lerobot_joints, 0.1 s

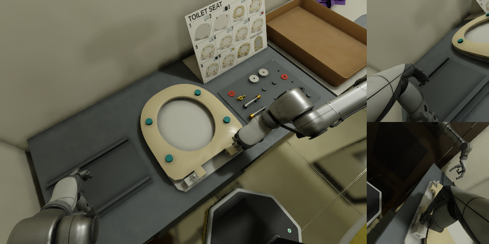R joints 26 48 -73 130 33 -48 -6, 383 -58 54, 14 4 -99, 4 100 4, 0, tips 17 40 134, 17 60 136, 7 48 70, -11 45 62. L joints -1 57 -14 113 43 -55 20, 534 455 103, 0 0 -100, -98 18 0, 83, tips 10 -1 134, 25 -101 135, 7 -101 136, -11 -43 71. Torso joints 843. Base. Camera 295 226 711, 40 -22 -89, -56 -83 -4
{"right_j1.pos": 26.4, "right_j2.pos": 48.1, "right_j3.pos": -73.3, "right_j4.pos": 129.9, "right_j5.pos": 32.8, "right_j6.pos": -47.6, "right_j7.pos": -5.6, "right_grip.pos": 0, "right_thumb_x.pos": 16.9, "right_thumb_y.pos": 40.4, "right_thumb_z.pos": 134.1, "right_index_x.pos": 17.3, "right_index_y.pos": 60.0, "right_index_z.pos": 135.9, "right_middle_x.pos": 6.9, "right_middle_y.pos": 47.7, "right_middle_z.pos": 70.0, "right_ring_x.pos": -10.7, "right_ring_y.pos": 45.4, "right_ring_z.pos": 62.0, "left_j1.pos": -1.4, "left_j2.pos": 57.4, "left_j3.pos": -14.0, "left_j4.pos": 113.2, "left_j5.pos": 42.8, "left_j6.pos": -54.7, "left_j7.pos": 19.7, "left_grip.pos": 80, "left_thumb_x.pos": 10.5, "left_thumb_y.pos": -1.3, "left_thumb_z.pos": 134.1, "left_index_x.pos": 25.2, "left_index_y.pos": -100.7, "left_index_z.pos": 135.5, "left_middle_x.pos": 6.8, "left_middle_y.pos": -100.8, "left_middle_z.pos": 135.7, "left_ring_x.pos": -10.7, "left_ring_y.pos": -43.5, "left_ring_z.pos": 71.0, "t1.pos": 843.3, "forward.pos": 0.0, "left.pos": 0.0, "turn_left.pos": 0.0}

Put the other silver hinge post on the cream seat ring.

{"right_j1.pos": 30.9, "right_j2.pos": 48.6, "right_j3.pos": -73.8, "right_j4.pos": 127.9, "right_j5.pos": 43.1, "right_j6.pos": -46.7, "right_j7.pos": -6.1, "right_grip.pos": 0, "right_thumb_x.pos": 16.9, "right_thumb_y.pos": 48.4, "right_thumb_z.pos": 132.1, "right_index_x.pos": 18.3, "right_index_y.pos": 51.5, "right_index_z.pos": 132.9, "right_middle_x.pos": 6.9, "right_middle_y.pos": 47.7, "right_middle_z.pos": 70.1, "right_ring_x.pos": -10.7, "right_ring_y.pos": 45.4, "right_ring_z.pos": 62.1, "left_j1.pos": -1.4, "left_j2.pos": 57.4, "left_j3.pos": -14.0, "left_j4.pos": 113.2, "left_j5.pos": 42.8, "left_j6.pos": -54.7, "left_j7.pos": 19.7, "left_grip.pos": 81, "left_thumb_x.pos": 10.3, "left_thumb_y.pos": -1.3, "left_thumb_z.pos": 134.1, "left_index_x.pos": 25.2, "left_index_y.pos": -100.5, "left_index_z.pos": 135.5, "left_middle_x.pos": 6.8, "left_middle_y.pos": -100.9, "left_middle_z.pos": 135.7, "left_ring_x.pos": -10.7, "left_ring_y.pos": -43.7, "left_ring_z.pos": 70.6, "t1.pos": 843.2, "forward.pos": 0.0, "left.pos": 0.0, "turn_left.pos": 0.0}
